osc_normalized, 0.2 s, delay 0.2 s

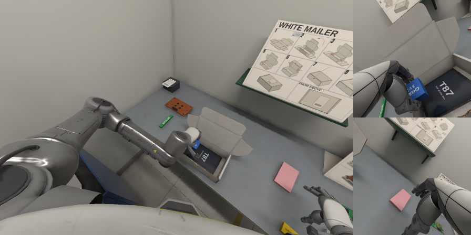R 265 -492 943, 24 -11 -97, 87 -41 26, 104, tips 9 -9 133, 24 112 135, 6 112 136, -11 113 131. L 465 -26 939, 12 -6 -99, -89 43 -13, 43, tips 13 -18 134, 25 -77 135, 6 -77 135, -11 -77 132. Base. Head 10 50. Camera 129 11 1549, 63 11 -77, 17 -99 0

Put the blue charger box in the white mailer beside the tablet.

[-0.001, 0.004, 0.003, 0.000, 0.000, 0.000, -1.00, 0.000, 0.000, 0.000, 0.000, 0.000, 0.000, 0.000, 0.000, 0.000, 0.000, 0.000, 0.000, -0.001, 0.004, 0.001, 0.000, 0.000, 0.000, 0.46, -0.006, 0.000, 0.000, 0.000, 0.000, 0.000, 0.000, 0.000, 0.000, 0.000, 0.000, 0.000, 0.000, 0.000, 0.000, 0.000, 0.000]
